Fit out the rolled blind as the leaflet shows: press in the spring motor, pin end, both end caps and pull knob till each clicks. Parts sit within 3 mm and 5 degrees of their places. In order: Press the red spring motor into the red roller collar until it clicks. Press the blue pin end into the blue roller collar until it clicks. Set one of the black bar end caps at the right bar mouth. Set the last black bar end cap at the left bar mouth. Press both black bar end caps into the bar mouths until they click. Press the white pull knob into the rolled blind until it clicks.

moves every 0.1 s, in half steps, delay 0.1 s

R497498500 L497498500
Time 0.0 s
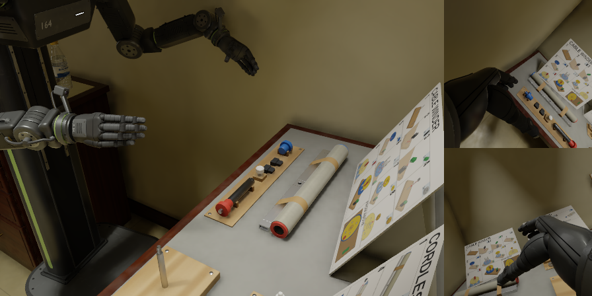C531 R453591431590525536543460419081t513490603i518589604m503590605r489590602l476588586e333598453 L511603549506538408411461478081t513510603i518411604m503411605r489410602l476412586e418599606

B503499499
B513495497
B525490494
B537484491
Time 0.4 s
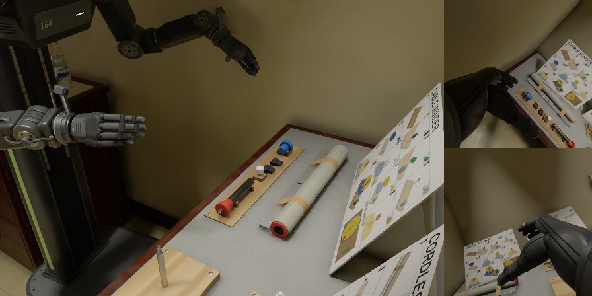C531 R455589428591524535542459419081t513490603i518589604m503590605r489590602l476588586e336598450 L514603545506537407411461479081t513510603i518411604m503411605r489410602l476412586e422599601

R509508489 B547480489
B555477487
B559476486
L500500500 B560475486
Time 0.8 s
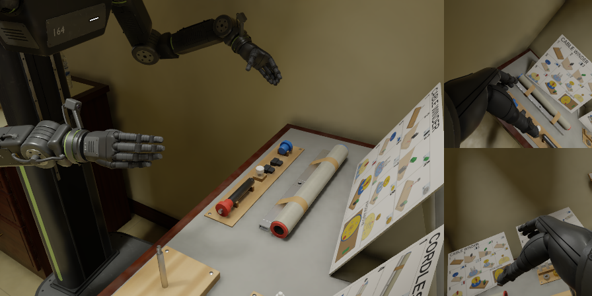C531 R466591409591525532540460418081t513490603i518589604m503590605r489590602l476588586e345598438 L529603524503538407410460481081t513510603i518411604m503411605r489410602l476412586e435599588

B559476486
B554478487
B546482489
B535486492
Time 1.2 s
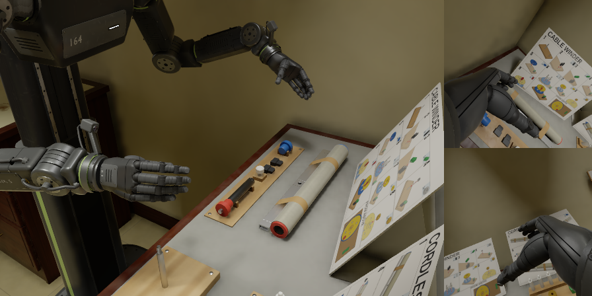C531 R479591386593525529537460416081t513490603i518589604m503590605r489590602l476588586e358598420 L546604499499538408409460485081t513510603i518411604m503411605r489410602l476412586e454599566

B524490494
hold
hold
hold
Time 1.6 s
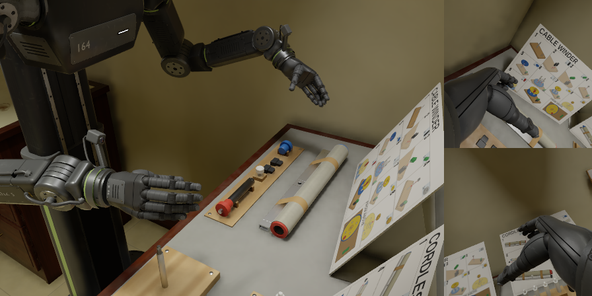C531 R482591378593525527536460415081t513490603i518589604m503590605r489590602l476588586e364598412 L551604490498538408409460486081t513510603i518411604m503411605r489410602l476412586e462599556

hold
hold
hold
hold
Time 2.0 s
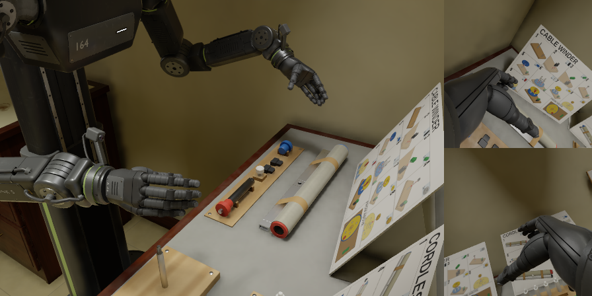C531 R482591378593525527536460416081t513490603i518589604m503590605r489590602l476588586e364598412 L551604490498538407409460486081t513510603i518411604m503411605r489410602l476412586e463599556

hold
hold
R499500504
R506508518496494505500
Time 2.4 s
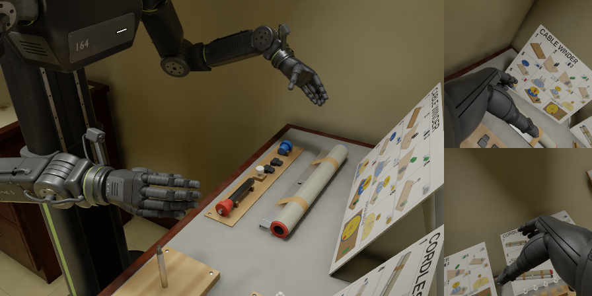C531 R482590379593525527535460416081t513490603i518589604m503590605r489590602l476588586e364598412 L551603491498538407409461486081t513510603i518411604m503411605r489410602l476412586e463599556

R514520547490486515500e500496490
R521538586483478527500e497494482
R522556620474470538500e497490475
R513570644467466545500e495488468
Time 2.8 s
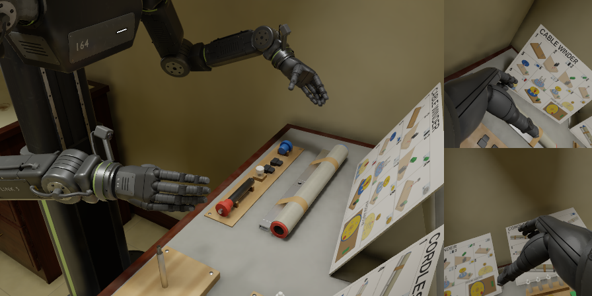C531 R485595387588535533545459421081t513490603i518589604m503590605r489590602l476588586e364598411 L551604490498538408409460486081t513510603i518411604m503411605r489410602l476412586e463599556

R498578650458468549500e494482459
R480576643452472547500e492480455
R465566623449480541500e492478453
R456548603451486532500e492476455
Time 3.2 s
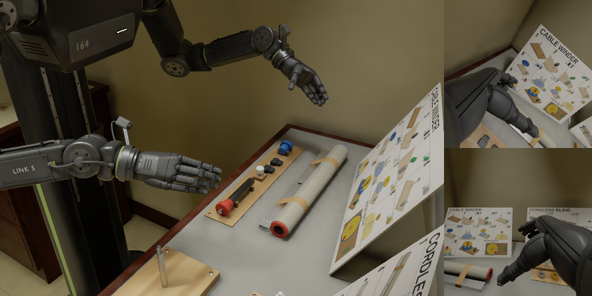C531 R485608410570563535568458440081t513490603i518589604m503590605r489590602l476588586e364596407 L551604491498538407409460486081t513510603i518411604m503411605r489410602l476412586e463599556

R455530579457492522500e493478458
R458514559464496512500e495480465
R467506538475498506500e497484472
R478500521e498490480
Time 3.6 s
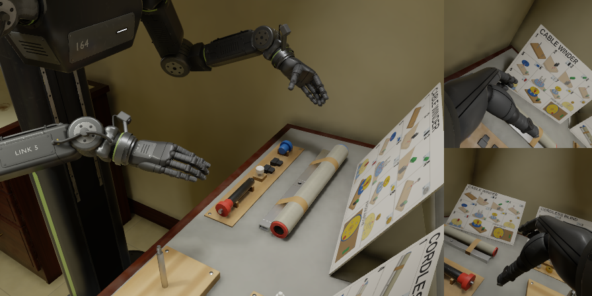C531 R478614423560578520575454453081t513490603i518589604m503590605r489590602l476588586e362593401 L551603491498538407409460486081t513510603i518411604m503411605r489410602l476412586e463599556

R488498511493498499500e499494489
hold
hold
R497500500500500500500
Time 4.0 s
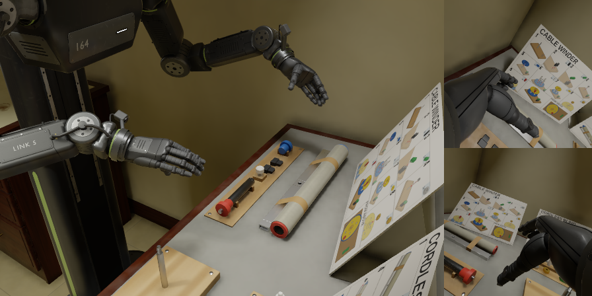C531 R476614425560579517576452456081t513490603i518589604m503590605r489590602l476588586e362592399 L551603491498538407409460486081t513510603i518411604m503411605r489410602l476412586e463599556

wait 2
Li499500500m500504500r500501500
Li498500500m500524497r500515501l500505502
Li496500500m501545480r500540492l502528506
Li496500500m501544466r502552467l506550491
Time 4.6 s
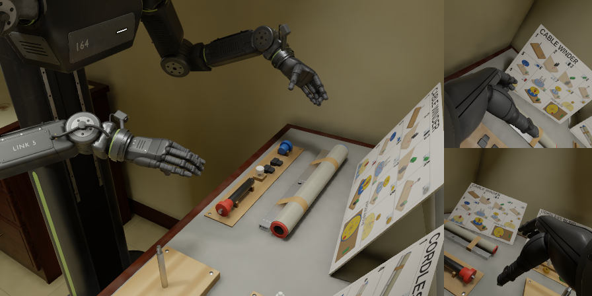C531 R476614425559579517576452456081t513490603i518589604m503590605r489590602l476588586e362592399 L551603491498538407409460486079t513510603i516411604m503427604r489420603l477416588e463599556

Lm501526463r502537454l506547467
Lr502515468l502524462
Ll501505476
Lm500500497r500500498l501499491
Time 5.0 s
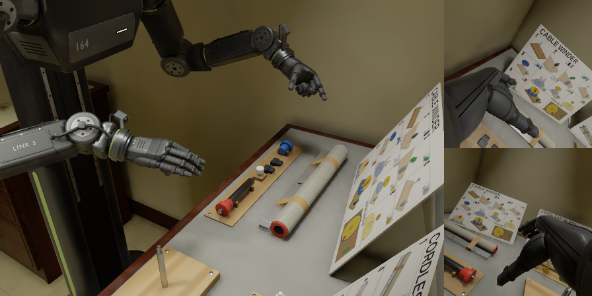C531 R476614425559579517576452456081t513490603i518589604m503590605r489590602l476588586e362592399 L551603491498538407409460486060t513511603i513412604m505463564r492467560l482468556e463599556

Lr500499496l500500496
Ri499500500m500496500r500499500 Lm500500499
Ri498500500m500476497r500485501l500495502 Lr500500498l500500499
Ri496500500m501455480r500459492l502472506 Lr500500499
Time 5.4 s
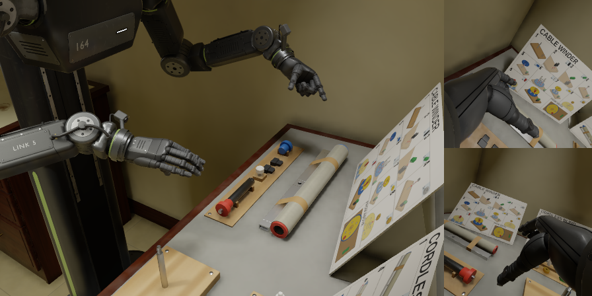C531 R476614425559579517576452456081t513490603i517589604m503586605r489589602l476588586e362592399 L551603491498538407409460486060t513511603i513412604m505463562r492466556l482468550e463599556

Ri496500500m501456466r502448467l506450491
Rm501474463r502464457l506453467
Rr502486467l502475462
Rr501498487
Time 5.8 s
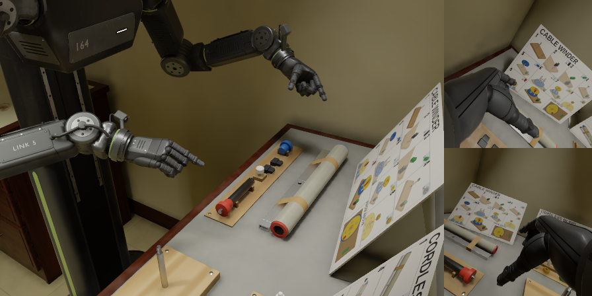C531 R476614425559579517576452456061t513489603i513588604m505537568r491534566l481532567e362592399 L551603491498538407409460486060t513511603i513412604m505463562r492466556l482468550e463599556

Rm500499497r500499494l501501491
R500500500t500502501i500498501m500500499r500500496l501501496 L500500500501500498500t500498501i500502501
R502504504498502499500t500507501i500492501 L506508505507504488500t500493501i500508501
R507510511496504499500t500511501i500488501l500500499 L515518510513508474500t500488501i500512501
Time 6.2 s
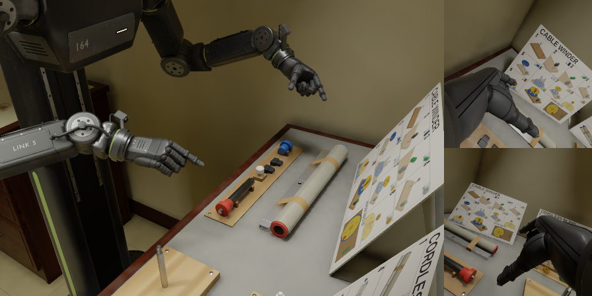C531 R476614425559579517576452456059t513490604i513586605m505537563r492533556l482533551e362592399 L551604491498538408409461486059t513510604i513414605m505463562r492466556l482468550e463599556

R510514516494504498500t500512501i500488500 L523526516518512465500t500488501i500512500
R511516519493504497500i500489500 L526530518520512459500i500511500
R512518520493504497500t500505499i500489500 L526532518521512458500t500496499i500511500
R512520520493506497500t500504498i500494500 L526532518521512458500t500497498i500511500
